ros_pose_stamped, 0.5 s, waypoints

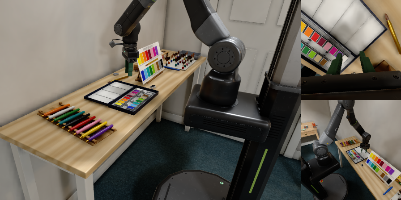R 511 -150 103, 1 1 -100, 63 -78 0, 41. Base. Camera 98 857 497, 24 -86 -45, -95 -31 7
pose: {position: {x: 0.5111, y: -0.1499, z: 0.1031}, orientation: {x: -0.943, y: -0.333, z: -0.008, w: 0.003}}
gripper: {position: 0.0406}
base: {forward: 0.0000, left: 0.0000, turn_left: 0.000}

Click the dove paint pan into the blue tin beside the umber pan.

pose: {position: {x: 0.6001, y: -0.2339, z: 0.1021}, orientation: {x: -0.999, y: -0.050, z: -0.017, w: 0.002}}
